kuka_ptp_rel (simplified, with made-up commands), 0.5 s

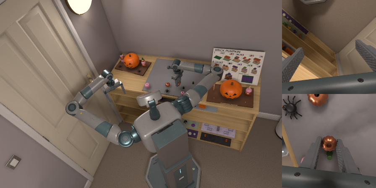R joints 57 75 -56 118 -97 95 18, 477 -458 57, 0 0 -100, 36 -93 0, 36. L joints 113 34 -87 112 -66 97 -100, 508 128 292, 0 0 -100, 0 100 0, 128. Torso joints 676. Base. Camera -650 233 1581, 62 -17 -76, -47 -86 -20

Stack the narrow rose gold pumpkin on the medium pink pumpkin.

R: PTP_REL {A1 -2.34, A2 18.64, A3 0.91, A4 4.18, A5 8.02, A6 -6.93, A7 -11.49}
R: GRIP(26.2)
L: PTP_REL {A1 -0.08, A2 0.06, A3 -0.03, A4 -0.13, A5 -0.06, A6 0.01, A7 -0.19}
